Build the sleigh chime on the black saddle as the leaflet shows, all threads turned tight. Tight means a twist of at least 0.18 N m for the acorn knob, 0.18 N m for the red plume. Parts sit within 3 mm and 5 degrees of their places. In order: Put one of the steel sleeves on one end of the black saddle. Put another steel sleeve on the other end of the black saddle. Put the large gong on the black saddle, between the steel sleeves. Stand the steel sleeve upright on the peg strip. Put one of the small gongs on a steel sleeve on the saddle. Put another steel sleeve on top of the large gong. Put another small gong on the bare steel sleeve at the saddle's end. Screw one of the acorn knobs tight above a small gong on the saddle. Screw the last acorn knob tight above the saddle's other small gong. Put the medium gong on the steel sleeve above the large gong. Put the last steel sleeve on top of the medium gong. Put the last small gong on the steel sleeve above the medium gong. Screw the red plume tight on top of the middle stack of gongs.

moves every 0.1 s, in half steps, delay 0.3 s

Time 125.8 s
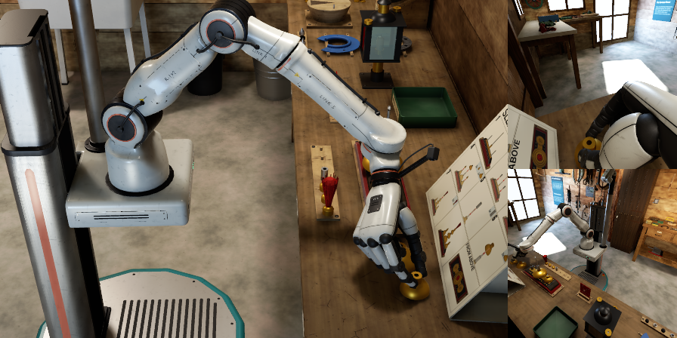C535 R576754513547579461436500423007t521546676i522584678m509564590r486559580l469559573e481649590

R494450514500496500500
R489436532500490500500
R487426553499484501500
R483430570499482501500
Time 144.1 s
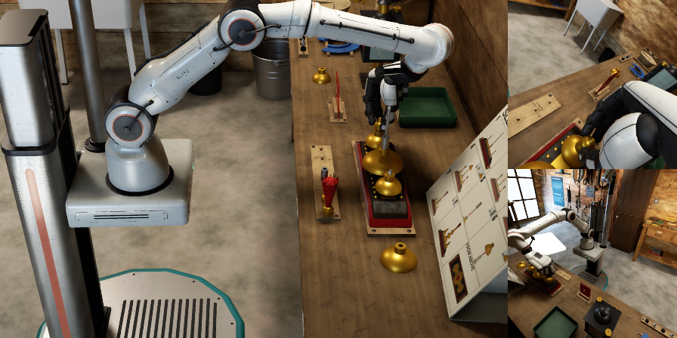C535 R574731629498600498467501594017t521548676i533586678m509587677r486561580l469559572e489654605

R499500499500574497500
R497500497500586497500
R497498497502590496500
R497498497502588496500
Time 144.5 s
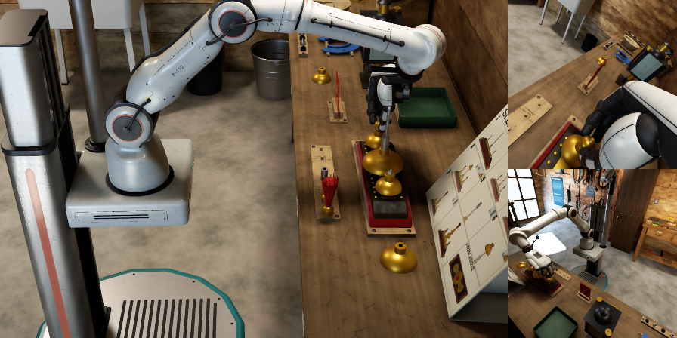C535 R574731629496600497493502600017t522548676i533586678m509586677r486561580l469559572e484649604

R496498498500584497500
R497498500499574496500t501517495i499491497
R497498500499566496500
R497498500499560496500
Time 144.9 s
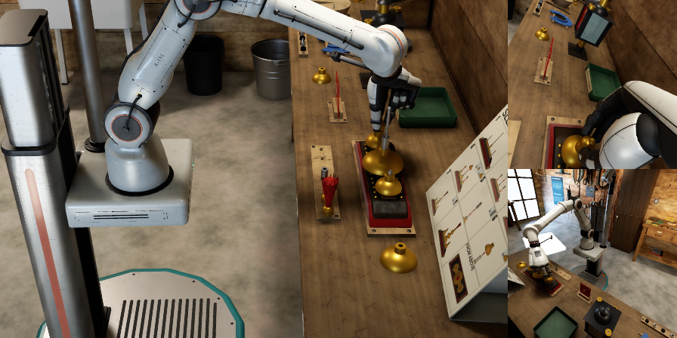C535 R574731629495600501556502583017t522548676i533586678m509586677r486561580l469559572e467636605

R499498499499550499500
R499498499499544499500
R499500499499542499500
R497498500499540499500
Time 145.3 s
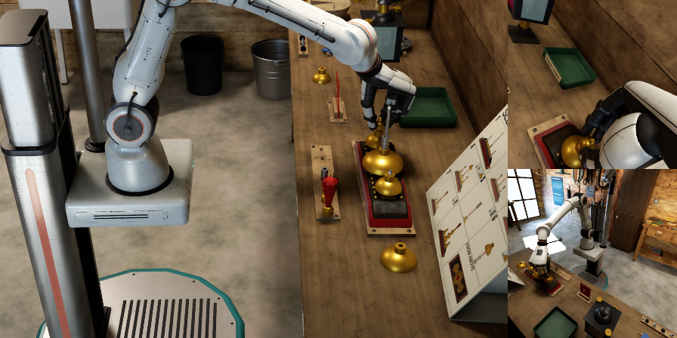C535 R573731630496600502588502547017t521548676i534586678m509586677r486561580l469559572e454630608

R497498500499538499500
R497498500499538499500
R497500500499538499500
R497500500500540500500
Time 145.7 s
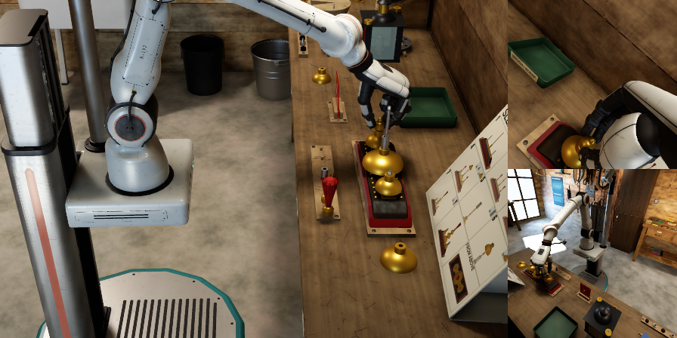C535 R573731630497600503598502517017t521548676i534586678m509586677r486561580l469559572e448628610

R497498500500540500500
R497500500500546500500
R497500500499550501500
R499500501499552501500
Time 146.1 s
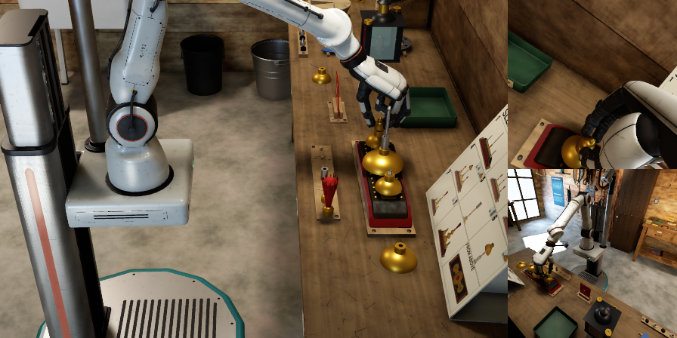C535 R573731630499600504599502488017t521548676i534586678m509587677r486561580l469559572e446627611

R499500501499564501500
R497500500499578501500
R497500500499588501500
R499500501499590501500
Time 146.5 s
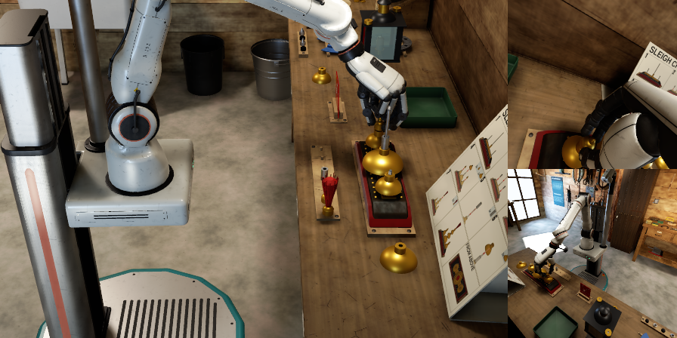C535 R573731630500600504588502452017t521548676i534586678m509587677r486561580l469559572e448628614

R499500501499588501500
R499500499500588503500
R499500499500590503500t503517495
R497500500500588503500
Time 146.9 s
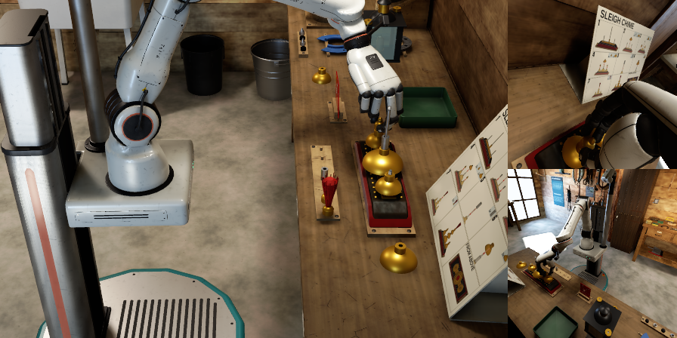C535 R574731630503600503542501409017t521548676i534586678m509587677r486561580l469559572e459633621

R497502500500588503500
R499502499503584503500
R499502499503574503500
R497500500503560503500
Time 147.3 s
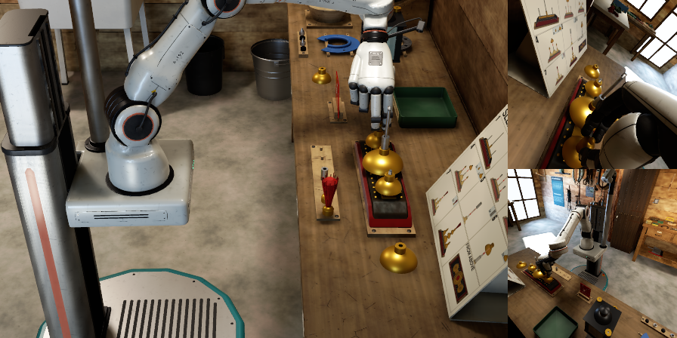C535 R574731630504600500477501403017t521548676i534586678m509586677r486561580l469559572e476645628

R497500500503540503500
R496502498503518500500
hold
R496500498501500501500
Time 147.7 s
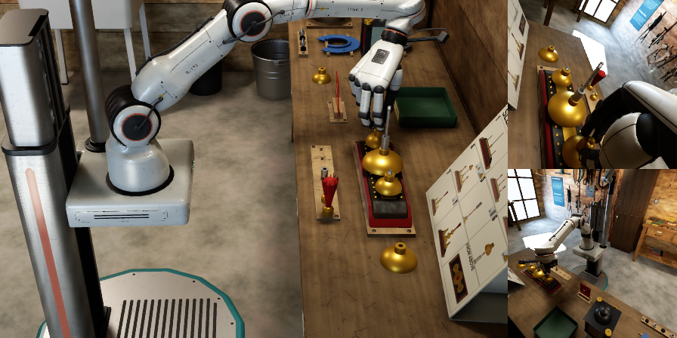C535 R574731630504600498433501426017t521548676i534586677m509586677r486561580l469559572e491660629

hold
hold
hold
R497502500501498501500t502509498i499496499m500496499
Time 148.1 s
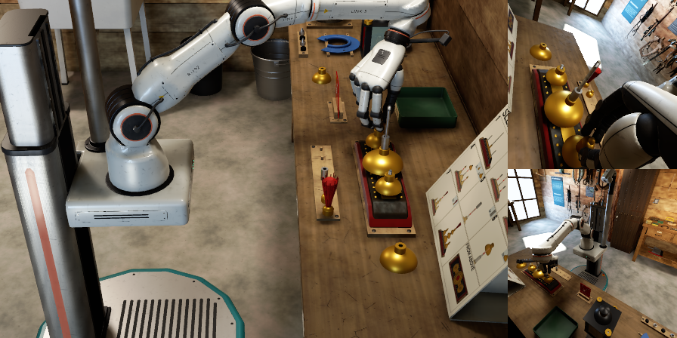C535 R574731630504600499429501429017t521548676i534586677m509586677r486561580l469559572e492662629

R497502500501496501500t499500500i500499500m500499500
R496502498501490499500t500499500i500501500m500501500
R496502498501480499500t500499500i500502500m500502500
R496502498501458499500t500499500i500502500m500503500
R496502498501436499500t500498500i500503500m500503500
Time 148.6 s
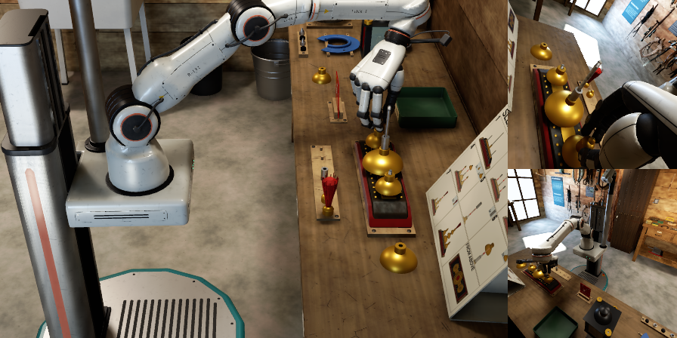C535 R574731630503600499430501428018t521547676i534586678m509587678r486561580l469559572e493662629

R496498498500424497500t500497500
R496496498500418497500r500500501l500500501
R496498498502412496500i500502500m500501500r500500504l501497504
R496498498500412494500t500499500i499502500m500501500r500496508l501497508
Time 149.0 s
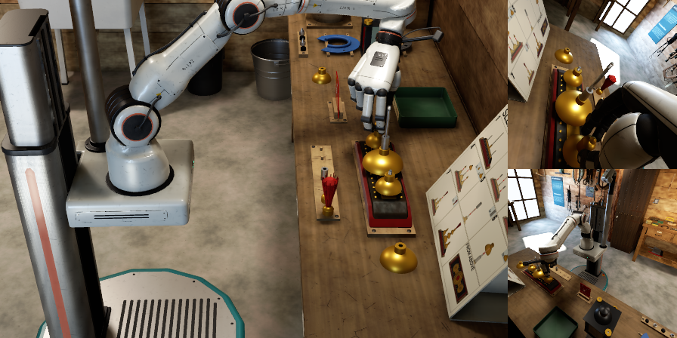C535 R574733630503600501455503411024t522544677i535589678m509590677r486561580l469559572e485653629

R496496498500412494500r500498505l500499505
R496496498499412496500m500501500r500499503l500500503
R497496497499412496500r500500503l501500502
R497496497499412496500
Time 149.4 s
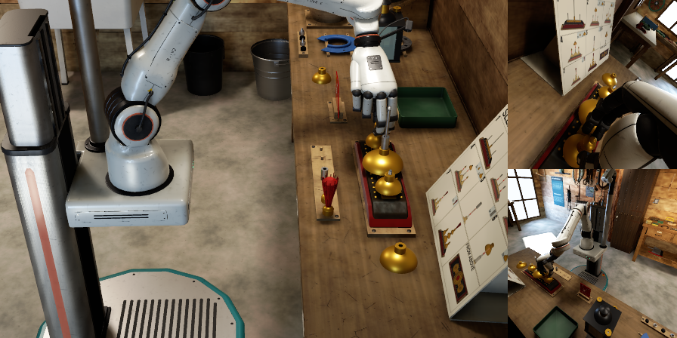C535 R574733630504600504517503402028t521542677i534591678m509591677r486560585l469556577e468638625

R497494497499420496500r500500503l501500502
R497494497500430494500r500500503l500500503
R499496496502440496500r500500503
R499496496500448497500r500499502
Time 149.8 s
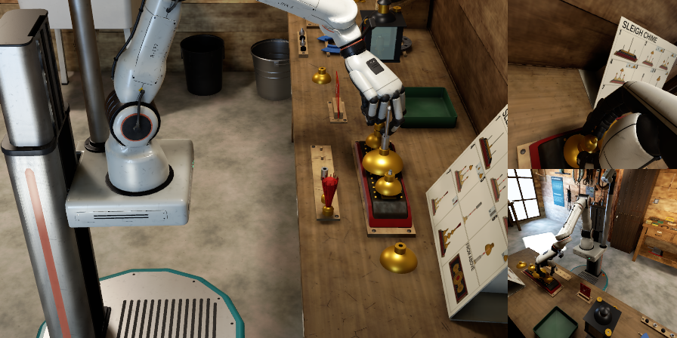C535 R574733630502600505574502433029t521541677i534592678m509592678r486558589l470556581e453630617

R499494496500456497500r500499502l501500501
R500496497500462497500
R500496497500466497500
R499498496501464499500
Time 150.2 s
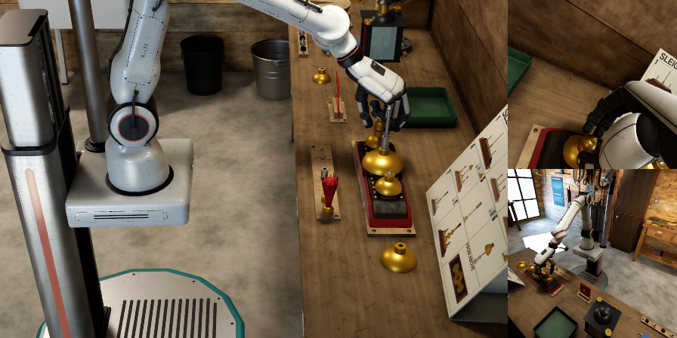C535 R573733630501600505597501474030t521541677i534592678m509592678r486558593l469556584e446627613

R499496496501464499500
R502496496501466499500
R500498497501466499500
R500498497501464499500
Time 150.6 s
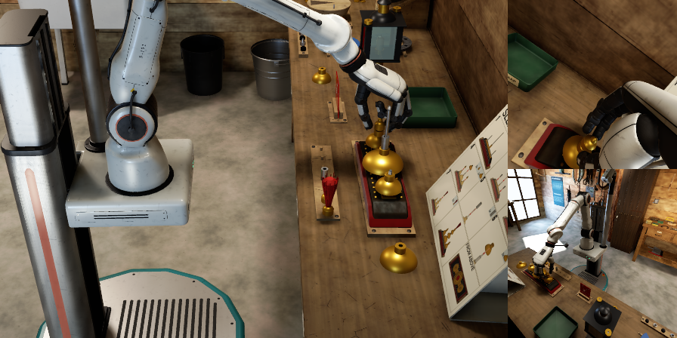C535 R573733630500600504600500502030t521541677i534592678m509592678r486557594l470556585e446627611

R499498499501464499500
R500498500499458499500
R501498499499450499500
R500498497501448499500
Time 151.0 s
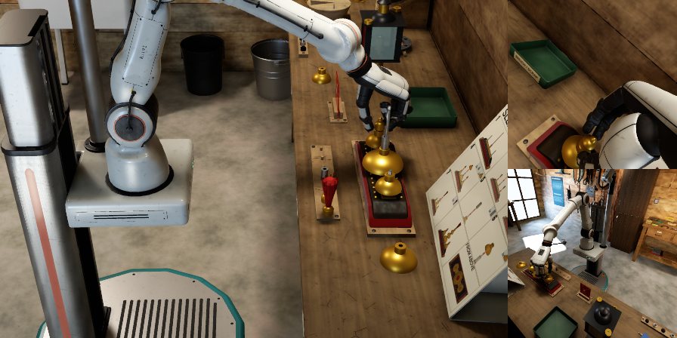C535 R574733629500600504596499528030t521541677i534592678m509592678r486557594l470556585e448628609

R499498499501440499500
R500498500500428500500
R500498500500418500500
R500498500500412500500
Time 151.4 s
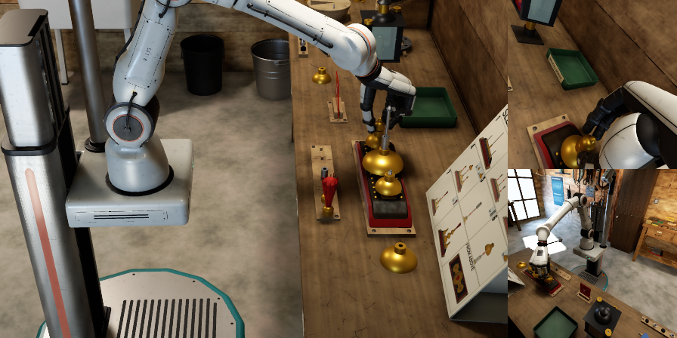C535 R574733629500600503580499559030t521541677i534592678m509592678r486557594l470556585e455630607

R500500500499412501500
R499500499499412501500
R497500500499422501500
R499498501500436503500
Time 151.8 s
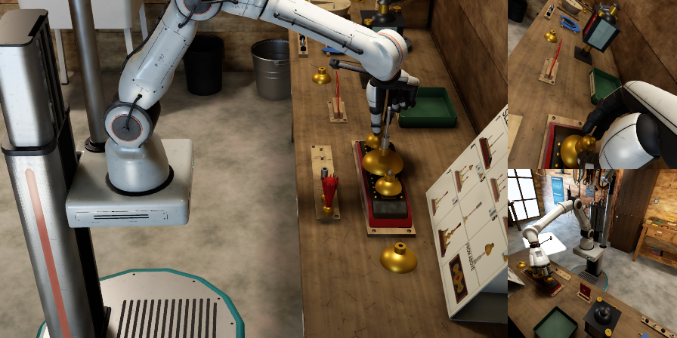C535 R574732630500600501533499594030t521541677i534592678m509592678r486557594l470556585e469638604

R499500501498458504500
R499500499498480504500
hold
hold
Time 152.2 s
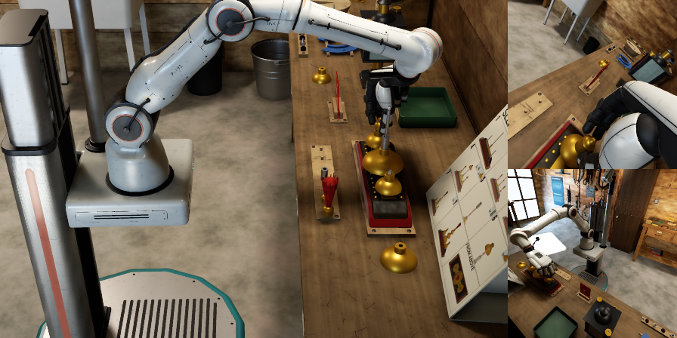C535 R574732630501600501477500597030t521541677i534592678m509592678r486557594l470556585e485650604

hold
R497498500500502500500t500505500i500496500m500496500
R497498500500504500500
Rt500505500i500496500m500496500
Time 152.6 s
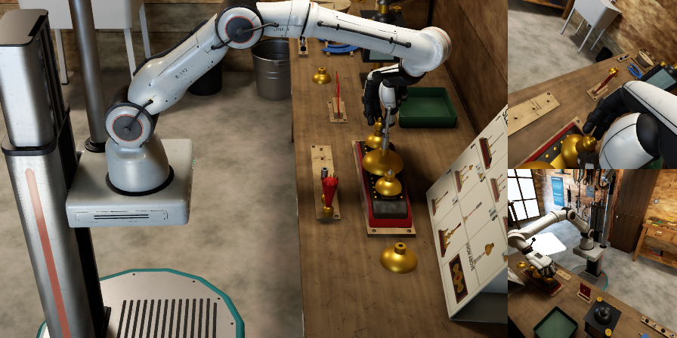C535 R574733630500600500468500595030t521541677i534592678m509592678r486557594l470556585e488653605

R499498499500504500500t500499500i500496500m500496500
Ri500496500m500496500
R497498500501504499500i500495500m500496500
R497498500501508499500t500502500i500499500m500501500
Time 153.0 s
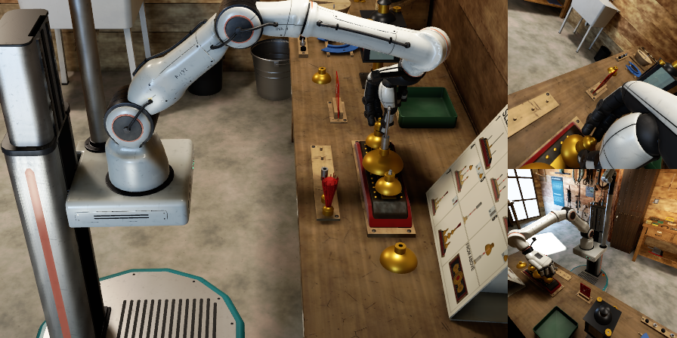C535 R574733630500600500470500595022t521545677i534588678m509588678r486557594l470556585e487652605

R497498497500516500500t501510498i499498499m500498499r500500498l500500498
R497498497500544500500t501517495i499494497m500494497r500500496l500500496
R499498499499572499500t502518495i499492497m500492497r500500496l501500496
R496496498500586497500t502518494i498491497m499492497r500500496l501501496
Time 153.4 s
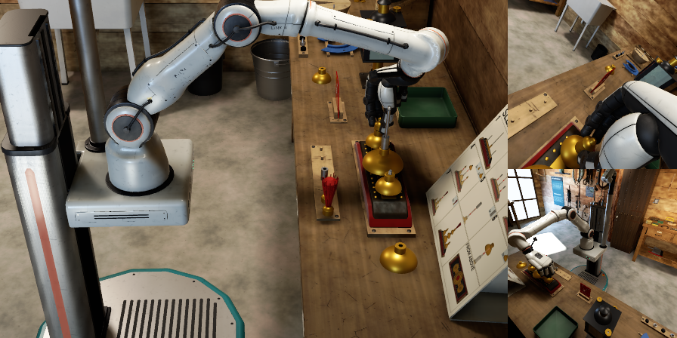C535 R574733630500600500474500596020t521543677i534584678m509585678r486557594l470556585e486651604

R497496500500588497500r500500496l501501496
R497496500500588497500t503518494i498490497r500500496
R497496500499584496500t503518495r500501496l500501497
R497494500500574494500r499501496l500501497
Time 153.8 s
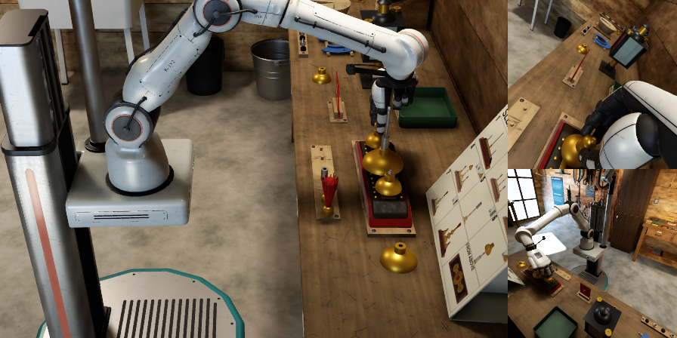C535 R574733630499600500519501598016t521547676i534584677m509584677r486557589l470556580e474641604

R497494500499560496500
R497496500497554497500r499501497l500501497
R497496500499548499500
R497496500499542499500r500502498l500501498
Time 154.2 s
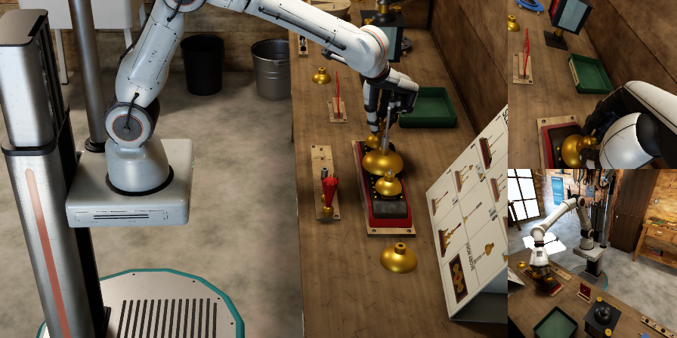C535 R574733630499600501572501569015t521547676i534584678m508583677r486558584l470558576e458631607

R499496501499538499500
R499496501497536497500
R497496500499538499500r500502499
R499496501499538499500
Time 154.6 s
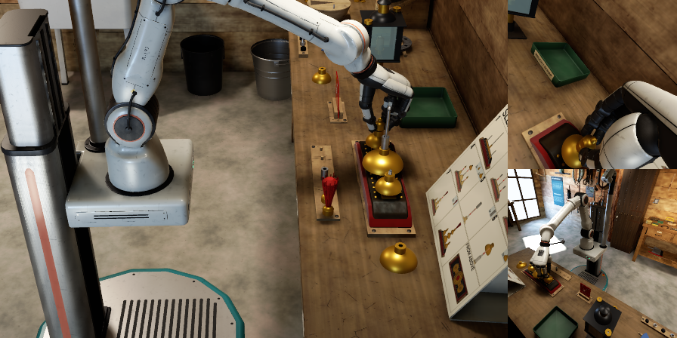C535 R574733630499600501592501538015t521548676i534584678m508584677r486559581l469559573e450629609

R499496501497536500500
R499496501497536500500
R499496501500536500500
R499496501500538500500
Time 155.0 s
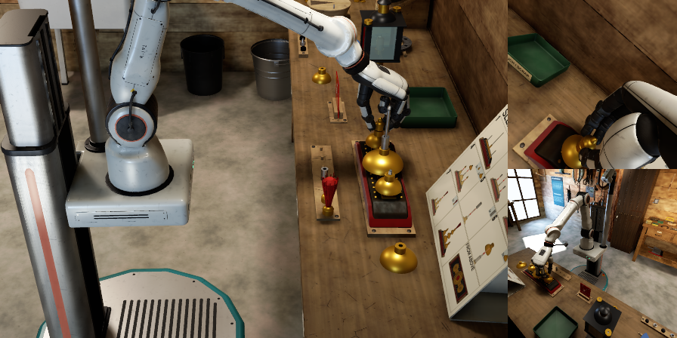C535 R574733630500600501599500511015t520547676i534584678m508584677r486561580l469559572e447627611

R499496501499544501500
R499496501499552501500
R499496501497558500500
R499496501497572500500
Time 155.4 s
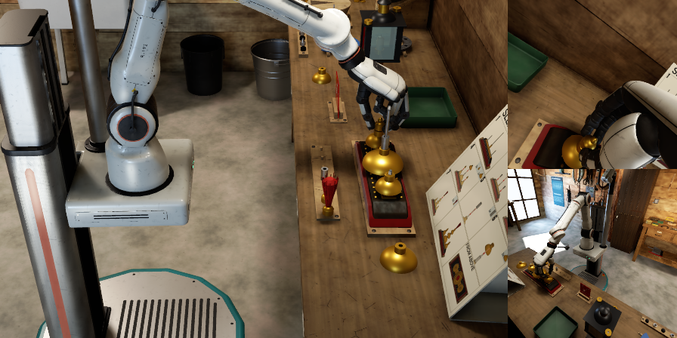C535 R574733630500600501599500483015t520548676i534584678m508584677r486561580l469559572e447627613

R500496500499582501500
R501496501499588501500
R500496500497588503500
R500496500498590504500
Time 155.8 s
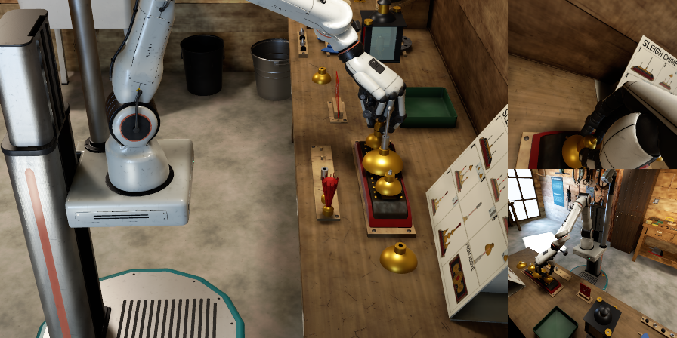C535 R574733630501600501581500442015t520548676i534584678m508584677r486561580l469559572e451629617

R500498500500588503500
R500498500500588503500
R500496500500586503500t505518495
R499498499500582503500
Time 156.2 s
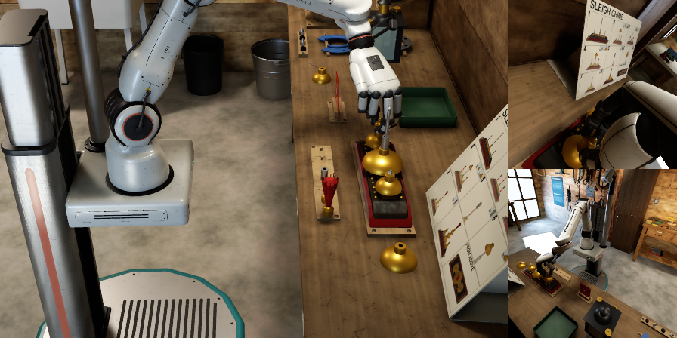C535 R574733630501600500528500404015t520547676i534584678m508584677r486561580l469559572e466638625

R499498499501578501500
R500498497501566501500
R500498497503556503500
R499498499501538501500
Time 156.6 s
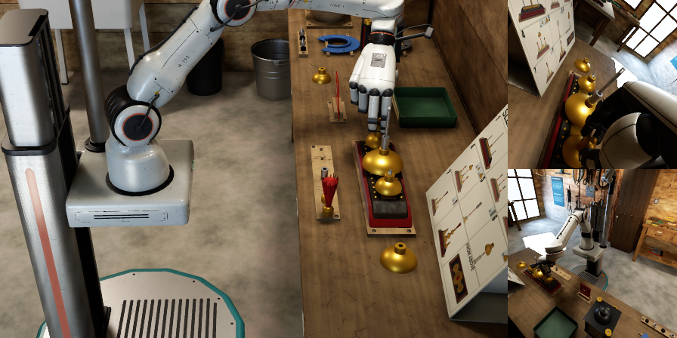C535 R574733630501600499465499406015t521548676i534584678m508584677r486561580l469559572e484652630

R499498499503516500500
hold
hold
Rt502512496i498492497m500494497
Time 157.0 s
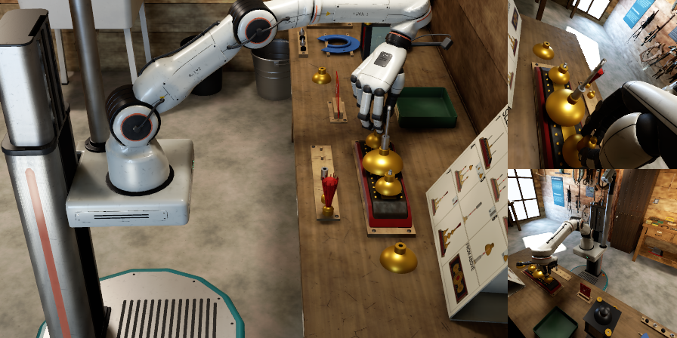C535 R574733630500600499431499428015t521548676i534584678m508584677r486561580l469559572e494665629

R497498497500496500500t501504499i499498499m500498499
R499498499500490500500t500499500i500501500m500501500
R499496499500480500500t500499500m500502500
R497496497500460500500t500498500i500501500m500502500
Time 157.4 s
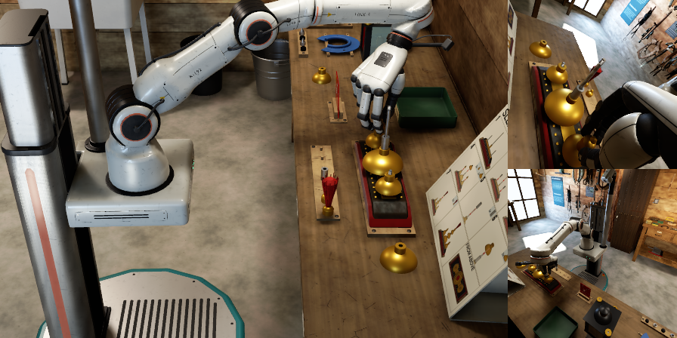C535 R574733630500600500430500429016t521547676i534585678m508584677r486561580l469559572e494665629

R497498500501440499500t500498500i500502500m500502500
R496496501501428499500t500495500i500505500m500506500r500499502l500499502
R497496500499420499500i500505500m501506500r500496505l501498505
R497496500499414499500t500498500r500496506l501496506
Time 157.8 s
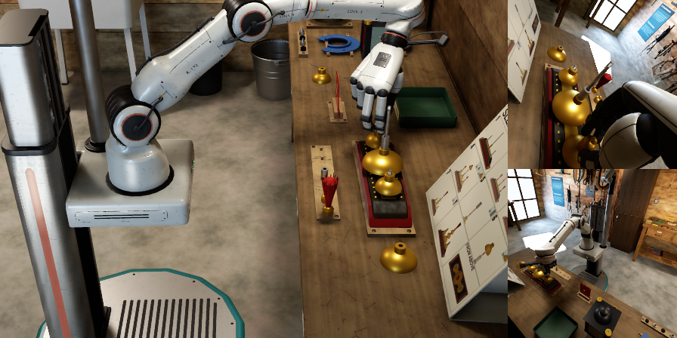C535 R574733630499600500448500414021t521545677i534587678m508586677r486561580l469559572e491660629

R496496501500412497500m501501500r500498508l501498507
R494494500501412499500
R494496500500414497500r500501505l501500505
R496496498500412497500r500500503
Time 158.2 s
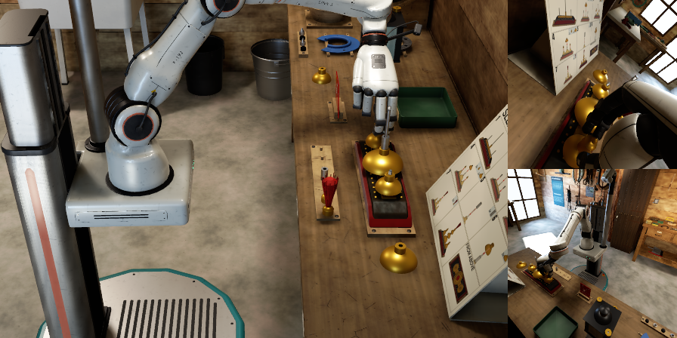C535 R574733630499600500507500400030t521541677i534592678m509593678r486557586l469556578e476645628

R496496498500412497500r500500503
R496496496500418497500l500500501
R496496496501422499500
R496496496501428499500
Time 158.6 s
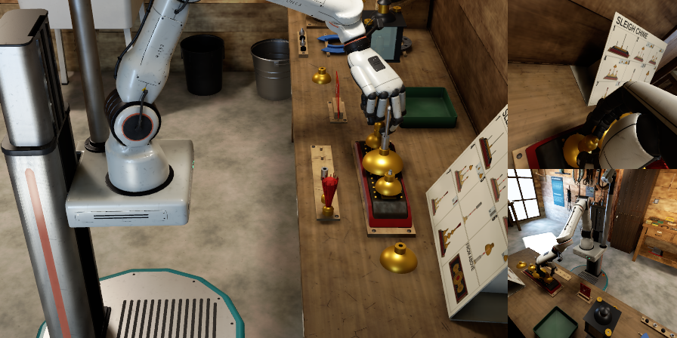C535 R574733631499600500567500425030t521541677i534592678m509592678r486557592l470555584e459633621

R499496496501444499500
R499496496501456499500
R499496496501462499500
R497498494501462499500
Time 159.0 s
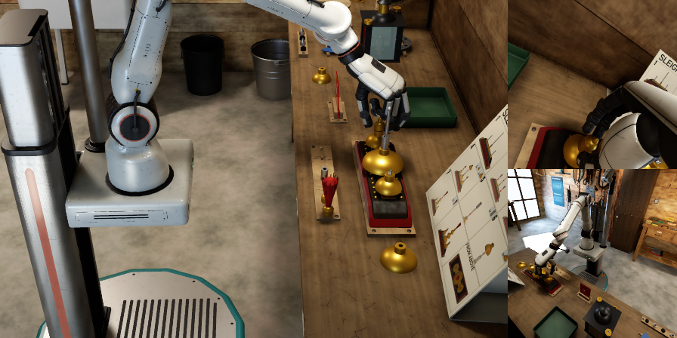C535 R573733630499600499596501472030t521541677i534592678m509592678r486557593l470555584e448628614

R499498496501462499500
R499498496501464499500
R499498496501464499500
R499498496501464501500
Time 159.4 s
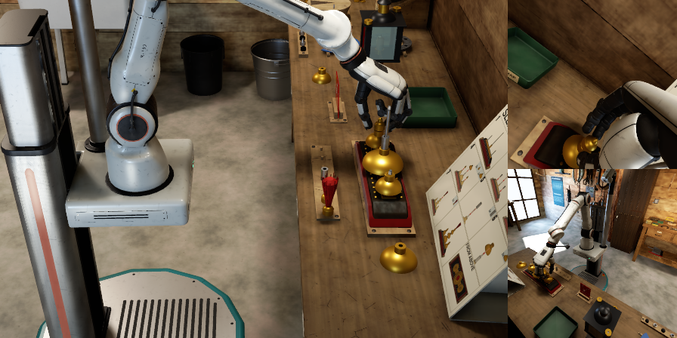C535 R573733630499600499600501502030t521541677i534592678m509592678r486557593l470555584e447627612

R500498497501464501500
R499500499503460500500
R499498499503456500500
R499498499501454501500
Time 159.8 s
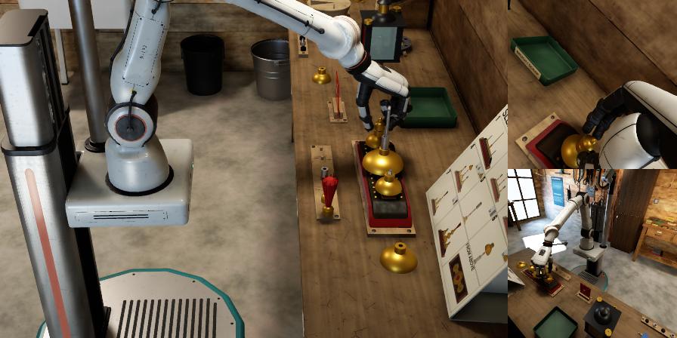C535 R574733630500600499596501529030t521541677i534592678m509592678r486557593l470555584e448628610

R499498499501450501500
R499500499503438500500
R499500499503428500500
R500500497501422501500
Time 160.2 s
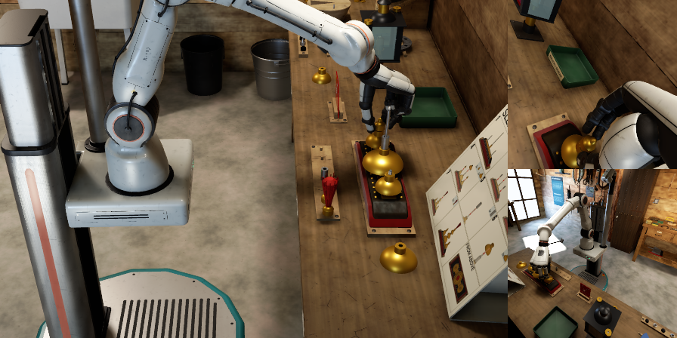C535 R574733630500600499581501558030t521541677i534592678m509592678r486557593l470555584e453629608

R499498499500416503500
R499500499501412504500
R499500499501414504500
R499500499501426504500
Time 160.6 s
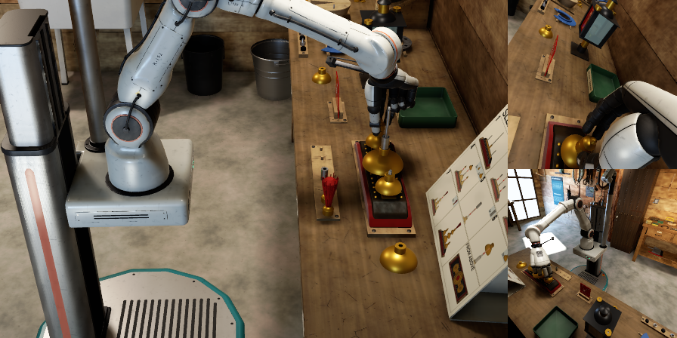C535 R574733630501600499539500592030t521541677i534592678m509592678r486557593l470555584e465635605

R497498500501446504500
R497500500500468503500
R499500499500488503500
hold
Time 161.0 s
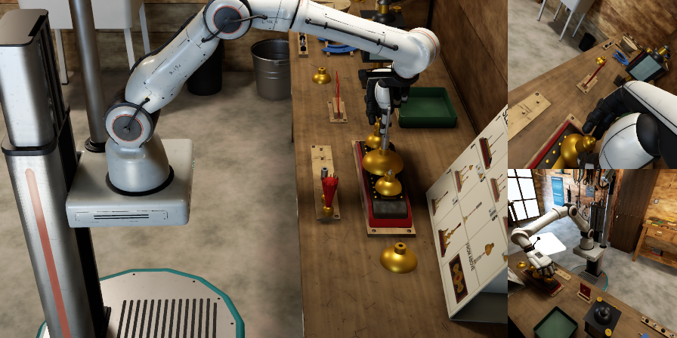C535 R574733630502600500481500598030t521541677i534592678m509592678r486557593l470555584e482647604

R497498500500500503500
R497498500
hold
Rt500502500i500499500m500499500
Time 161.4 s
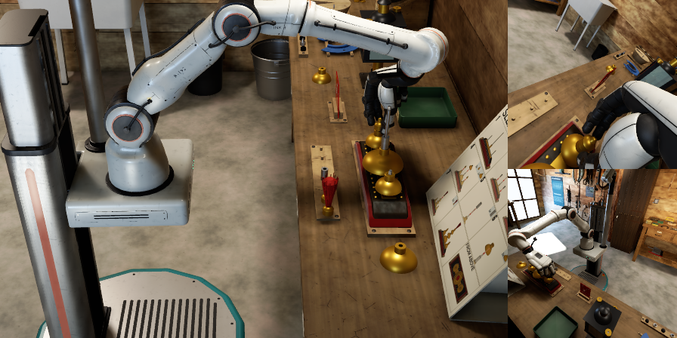C535 R574733630501600500472500596030t521541677i534592678m509592678r486557593l470555584e486651604

R497498500500502500500t500505500i500495500m500496500
Rt500505500
R499498499500504500500t500505500i500495500m500496500
R499498499500504500500t500499500i500495500m500496500
R497498500500504500500i500495500m500496500
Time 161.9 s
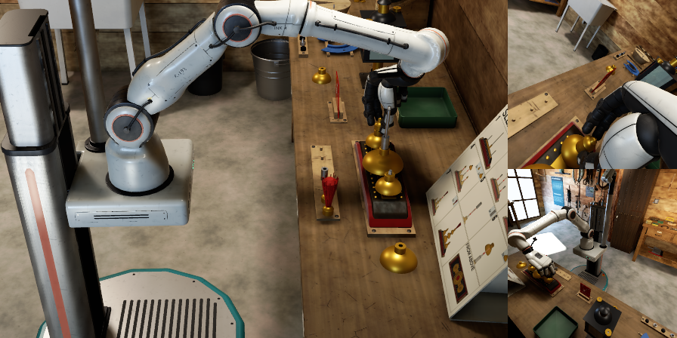C535 R574733630500600500472500596026t521543677i534590678m509591678r486557593l470555584e486652604

Rt500504499i499499500m499500500
R497498497499506499500t501513497i499498499m500498499r500500498l501500498
R497498497500512500500t502520494i499494497m500494497r500500496l501501496
R497498500501538499500t502521493i498491496m500491496r500500496
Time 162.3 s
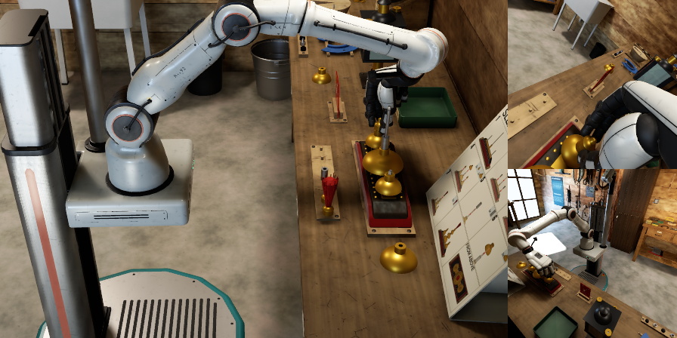C535 R574733630500600500475500597021t521544677i534584678m509586678r486557593l470555584e486651604

R497498500501568499500t502519494i498491497r500500496l501501496
R496496501500584497500r500500496l501501497
R496496501500588497500r500500496l500501497
R497496500500586497500t503519494r499501496l500501497
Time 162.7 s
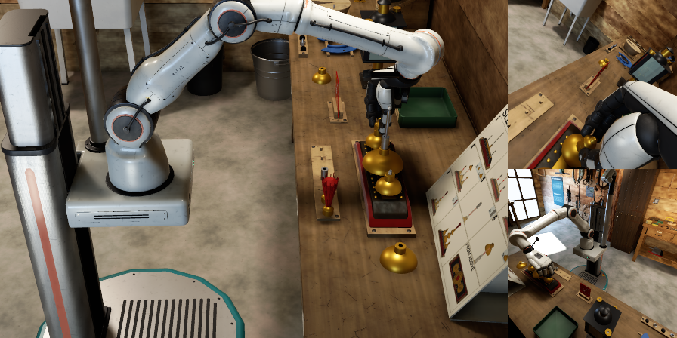C535 R574733629499600500488500599016t521548676i534585677m509586677r486557590l470556581e482647604

R497496500500582497500
R499496501500574497500t504519494r500501496l500501497
R499496501499564496500
R497496500497556497500r500501497l500501497
